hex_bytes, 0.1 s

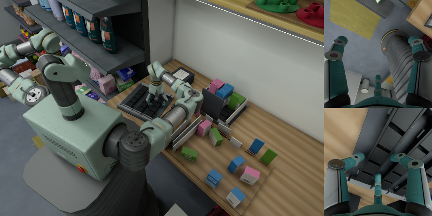R -24 903 842, 1 100 -1, -86 1 51, 66, tips 0 -44 147, 34 20 147, -34 20 146. L -505 725 832, 0 100 0, 97 0 22, 142, tips 0 82 147, 71 -41 147, -71 -41 147. Base. Camera 929, 0 75 66, 100 -1 0

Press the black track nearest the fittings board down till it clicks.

8008037F5800800800822800800800800800800800800800800800800800800800000800800800800800800800800800800800800
